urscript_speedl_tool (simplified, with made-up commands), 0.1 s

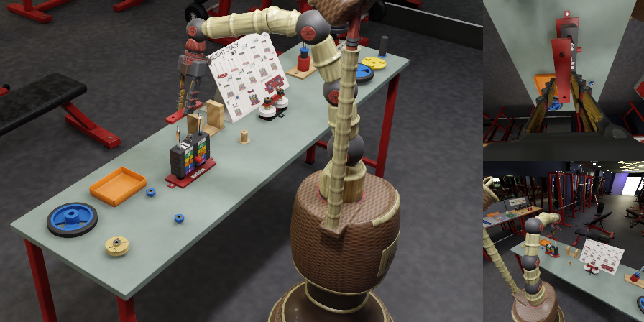R -193 1184 2051, -19 95 -24, 80 1 -60, 31. Base. Camera 1463, 1 57 82, 100 -1 0

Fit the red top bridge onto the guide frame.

speedl(in_tool([0.008, 0.046, 0.044, 0.00, 0.00, 0.00]), a=5)
rq_move(210)
set_base([0.000, 0.000, 0.00])
